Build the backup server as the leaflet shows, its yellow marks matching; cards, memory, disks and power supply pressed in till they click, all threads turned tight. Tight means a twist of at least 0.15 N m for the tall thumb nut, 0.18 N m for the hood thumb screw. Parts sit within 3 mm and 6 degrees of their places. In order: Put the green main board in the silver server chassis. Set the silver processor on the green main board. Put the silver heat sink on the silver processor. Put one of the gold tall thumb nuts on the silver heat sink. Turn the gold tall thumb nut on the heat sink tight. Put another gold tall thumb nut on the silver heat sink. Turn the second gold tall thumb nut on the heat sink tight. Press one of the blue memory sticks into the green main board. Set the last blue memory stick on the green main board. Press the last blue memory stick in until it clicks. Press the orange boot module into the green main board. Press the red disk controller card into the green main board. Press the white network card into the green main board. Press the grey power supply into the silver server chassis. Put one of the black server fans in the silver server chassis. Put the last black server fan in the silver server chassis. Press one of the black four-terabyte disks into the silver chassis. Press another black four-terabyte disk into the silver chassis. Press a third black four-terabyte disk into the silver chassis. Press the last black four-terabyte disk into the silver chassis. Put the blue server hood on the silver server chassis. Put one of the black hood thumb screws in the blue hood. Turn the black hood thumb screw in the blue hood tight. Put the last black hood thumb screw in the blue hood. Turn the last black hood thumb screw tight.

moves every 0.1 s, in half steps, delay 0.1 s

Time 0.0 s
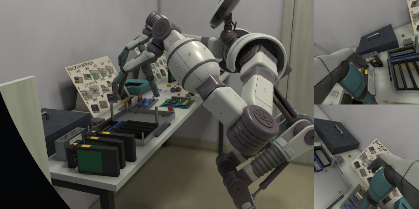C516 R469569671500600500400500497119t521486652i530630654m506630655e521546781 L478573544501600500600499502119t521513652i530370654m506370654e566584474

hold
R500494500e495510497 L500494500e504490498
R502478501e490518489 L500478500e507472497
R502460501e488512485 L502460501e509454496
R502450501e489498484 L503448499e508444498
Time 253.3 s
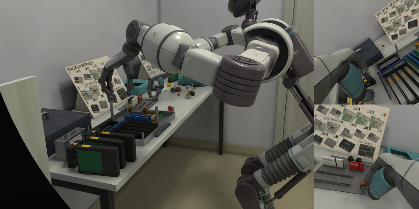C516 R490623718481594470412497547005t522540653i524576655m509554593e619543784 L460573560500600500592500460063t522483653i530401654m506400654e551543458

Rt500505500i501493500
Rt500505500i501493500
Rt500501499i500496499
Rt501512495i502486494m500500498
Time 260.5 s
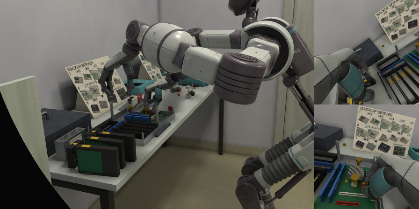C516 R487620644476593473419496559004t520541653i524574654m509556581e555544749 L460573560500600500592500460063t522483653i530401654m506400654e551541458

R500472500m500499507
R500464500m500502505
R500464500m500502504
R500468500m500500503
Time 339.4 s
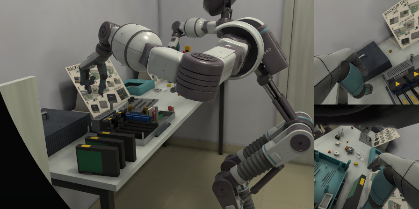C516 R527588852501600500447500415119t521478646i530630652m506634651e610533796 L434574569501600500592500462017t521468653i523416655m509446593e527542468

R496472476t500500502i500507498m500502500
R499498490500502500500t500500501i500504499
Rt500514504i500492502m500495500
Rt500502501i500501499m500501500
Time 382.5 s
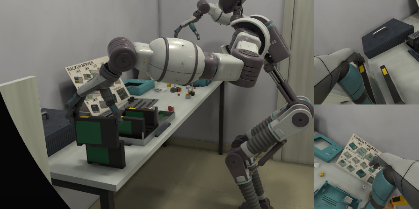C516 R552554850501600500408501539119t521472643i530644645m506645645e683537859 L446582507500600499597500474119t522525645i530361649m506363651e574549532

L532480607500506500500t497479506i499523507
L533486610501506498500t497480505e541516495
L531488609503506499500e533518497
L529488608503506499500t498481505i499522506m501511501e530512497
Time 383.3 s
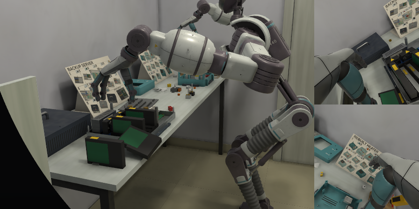C516 R552554850501600500408501539119t521472643i530644645m506645645e683537859 L459576550499600499594500467112t520509651i529380656m506373653e590554530

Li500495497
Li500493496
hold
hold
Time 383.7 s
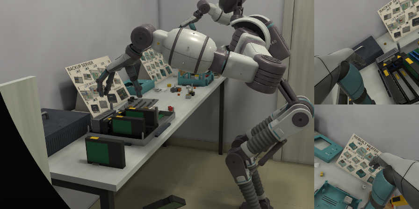C516 R552554850501600500408501539119t521472643i530644645m506645645e683537859 L461576559500600499594500465119t521519649i530369653m506364651e592555529

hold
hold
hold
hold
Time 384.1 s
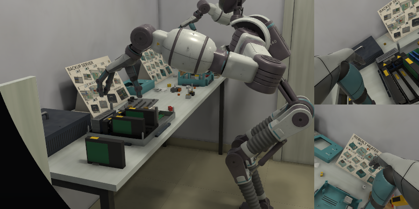C516 R552554850501600500408501539119t521472643i530644645m506645645e683537859 L461576559500600500594500465119t521519649i530367652m506364651e591555529

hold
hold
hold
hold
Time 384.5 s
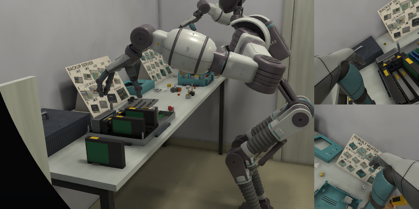C516 R552554850501600500408501539119t521472643i530644645m506645645e683537859 L461576559500600500594500465119t521519649i530367652m506364651e591555529

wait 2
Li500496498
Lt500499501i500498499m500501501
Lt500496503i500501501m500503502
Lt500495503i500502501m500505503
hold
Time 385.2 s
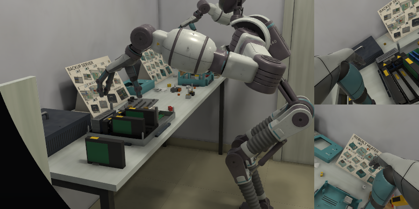C516 R552554850501600500408501539119t521472643i530644645m506645645e683537859 L461576559500600500594500465119t521519650i530369653m506365652e591555529

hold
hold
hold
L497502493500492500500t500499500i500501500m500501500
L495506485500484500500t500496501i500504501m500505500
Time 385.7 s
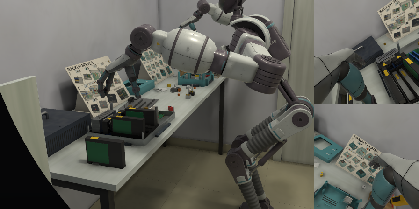C516 R552554850501600500408501539119t521472643i530644645m506645645e683537859 L461576559500600500594500465119t521514652i530370653m506369654e591555529

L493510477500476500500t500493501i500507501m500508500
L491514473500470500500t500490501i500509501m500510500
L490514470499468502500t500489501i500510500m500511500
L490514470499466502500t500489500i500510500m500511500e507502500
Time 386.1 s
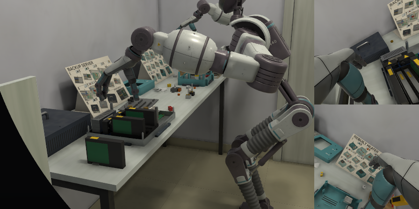C516 R552554850501600500408501539119t521472643i530644645m506645645e683537859 L460578554500600500598500481109t522507653i529378655m506377654e593554529

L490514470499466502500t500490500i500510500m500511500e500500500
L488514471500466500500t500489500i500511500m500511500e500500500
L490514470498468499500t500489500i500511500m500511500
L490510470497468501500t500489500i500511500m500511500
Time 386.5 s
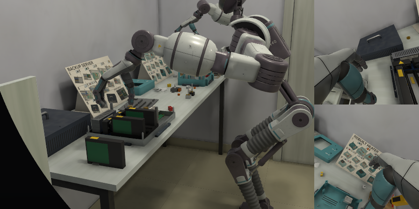C516 R552554850501600500408501539119t521472643i530644645m506645645e683537859 L458581548500600500600500505082t522494653i529391655m506391654e593554529

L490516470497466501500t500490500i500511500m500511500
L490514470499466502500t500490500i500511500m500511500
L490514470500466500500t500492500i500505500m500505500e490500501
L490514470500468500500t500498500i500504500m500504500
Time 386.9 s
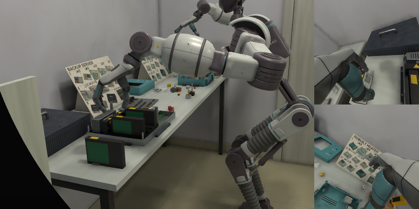C516 R552554850501600500408501539119t521472643i530644645m506645645e683536859 L455583542500600500596500529055t522481653i529405655m506405654e592552529

L489512469500468500500t500498500
L489514469498466499500i500503500
L490514470497466501500t500490499i500507499m500504499
L489514472497466501500t500499500i501500500m499500500
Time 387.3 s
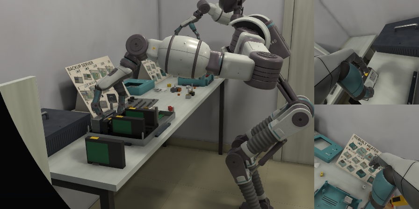C516 R552554850501600500408501539119t521472643i530644645m506645645e683536859 L453586535500600500586500551048t522477653i529409655m506409654e589551529

L490514470500466500500e475496503
L488514471500468500500e472496504
L490514470498468499500i500498500m500499500e472494504
L490514470498466499500e473494505
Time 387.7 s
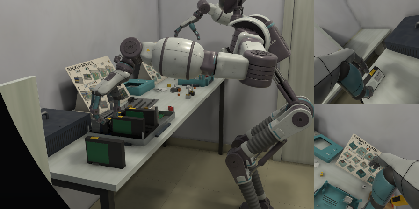C516 R552554850501600500408501539119t521472643i530644645m506645645e683537859 L451589529500600500571500570045t521475653i530410655m505409654e584550530

L489514472498466499500
L489512469499466502500
L492516471498468499500
L493514474498472499500
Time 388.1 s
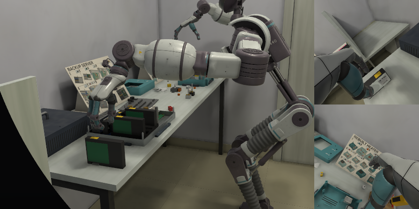C516 R552554850501600500408501539119t521472643i530644645m506645645e683536859 L449592523500600500552500586047t521476653i530409655m506409654e578548531

L493518481498480499500
L496522491500488500500
L499514494
hold
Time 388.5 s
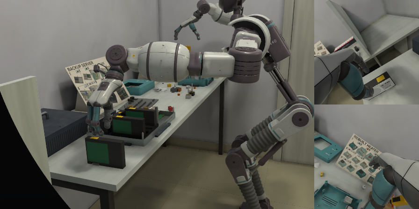C516 R552554850501600500408501539119t521472643i530644645m506645645e683536859 L448596519500600500538500593047t521476653i530409655m506409654e574546532

L500500500
hold
Re496510502 L502504501e500510500
L501514503e500510500
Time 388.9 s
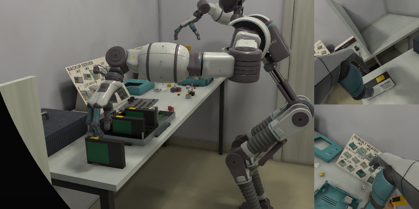C516 R552554850501600500408501539119t521472643i530644645m506645645e683536859 L447596518500600500537500593047t521476653i530409655m506409654e574546532

L499526502e500506500
L499534502
L500540500498500499500
L500536500
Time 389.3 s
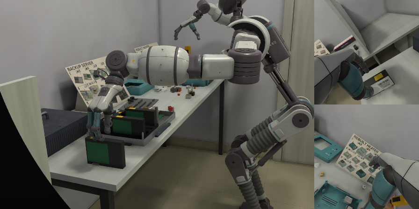C516 R552554850501600500408501539119t521472643i530644645m506645645e683538859 L447601519500600500537500593047t521476653i530409655m506409654e574547532

L500528500
L500514500
hold
hold
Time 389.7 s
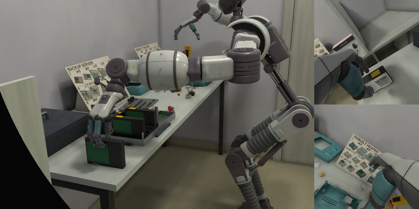C516 R552554850501600500408501539119t521472643i530644645m506645645e683538859 L448607519501600499537501593047t521476653i530409655m506409654e573547532

Lt500498500i500502500m500501500
Lt500494500i500505500m500505500
Lt500491500i500508500m500508500
Lt500489500i500510500m500511500
Lt500489500i500511500m500511500
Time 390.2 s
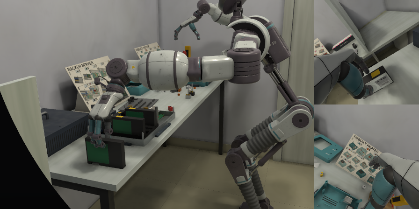C516 R552554850501600500408501539119t521472643i530644645m506645645e683538859 L448607519501600499537501593037t522471653i530413655m506413654e573547532

Lt500497499i500503499m500501499
Lt501489496i500506497m500501498
L500502500t502476491i499513495m501505497
Lt503469488i499519493m501509497
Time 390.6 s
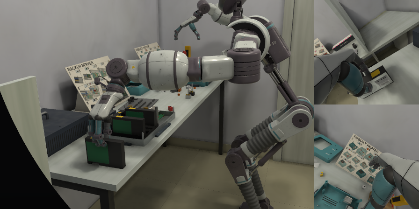C516 R552554850501600500408501539119t521472643i530644645m506645645e683538859 L448607519501600499537501593024t522464653i530420654m506419653e573547532

hold
Li500521493m500510496
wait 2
L500478500
L500456500
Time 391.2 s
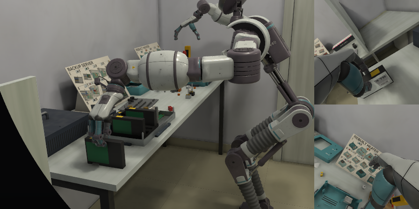C516 R552554850501600500408501539119t521472643i530644645m506645645e683538859 L448607519501600499537501593020t522461652i530421654m506420653e573547532

L499430502e499506502
L501412503
L501402503
L503406502
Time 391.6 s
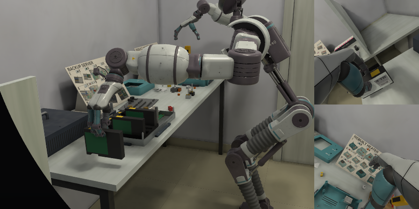C516 R552554850501600500408501539119t521472643i530644645m506645645e683538859 L447595519500600499537501593020t521461652i530421654m506420653e573548532

L510410506
L521414511
L540428518e518512497
L558444527
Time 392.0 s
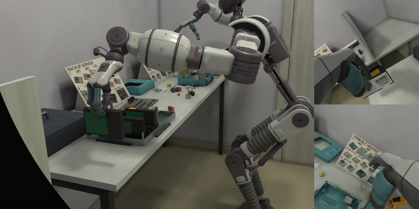C516 R552554850501600500408501539119t521472643i530644645m506645645e683538859 L450577520500600499537501593020t521461652i530421654m506420653e573546532

L571464533
L578482534
L580496534
L581504537
